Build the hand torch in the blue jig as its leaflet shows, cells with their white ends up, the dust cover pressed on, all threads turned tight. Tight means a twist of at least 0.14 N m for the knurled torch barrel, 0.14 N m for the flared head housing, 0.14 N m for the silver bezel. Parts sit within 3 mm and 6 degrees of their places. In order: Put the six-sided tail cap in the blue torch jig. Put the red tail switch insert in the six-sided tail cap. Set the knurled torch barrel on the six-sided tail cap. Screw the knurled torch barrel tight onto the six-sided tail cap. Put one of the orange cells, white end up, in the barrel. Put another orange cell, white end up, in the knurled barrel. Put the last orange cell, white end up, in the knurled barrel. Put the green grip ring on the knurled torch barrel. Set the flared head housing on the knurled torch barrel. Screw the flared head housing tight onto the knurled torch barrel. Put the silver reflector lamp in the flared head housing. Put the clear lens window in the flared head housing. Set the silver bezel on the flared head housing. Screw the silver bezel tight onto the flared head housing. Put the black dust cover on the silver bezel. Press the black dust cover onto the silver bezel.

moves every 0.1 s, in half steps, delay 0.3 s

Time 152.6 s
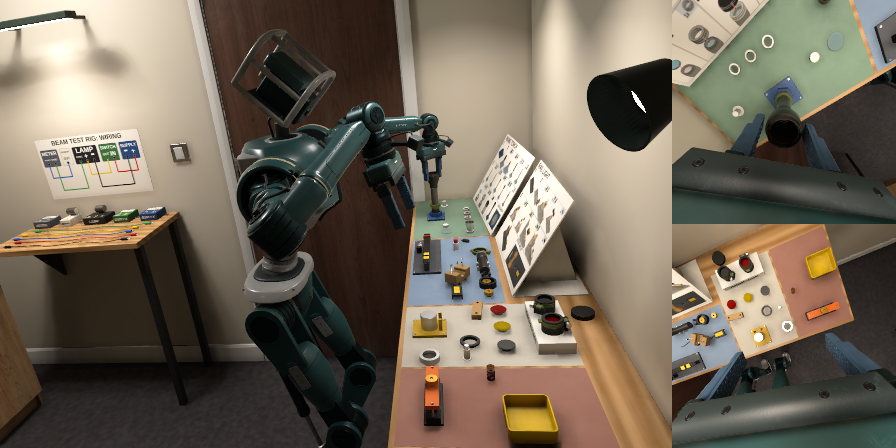C519 R520591505526596492469500405110e459573462 L571638735500600500416500446049e497578722

L500500500500540500492
L500502500500568500500e503494497
L500502500500592500500
L500500500498606499500
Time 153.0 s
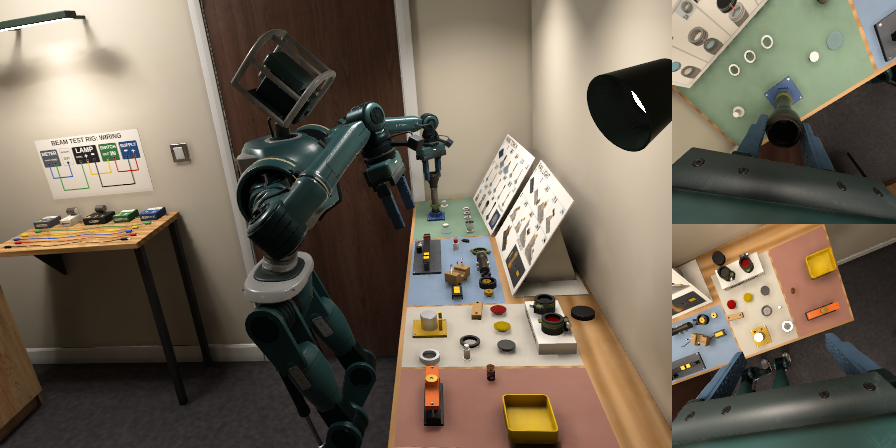C519 R520591505526596492469500405110e459573462 L571638735500600500413500450044e497578722

L500502500497610500500
L500502500500610500500
L500502500500610500500
L499502502498608499500
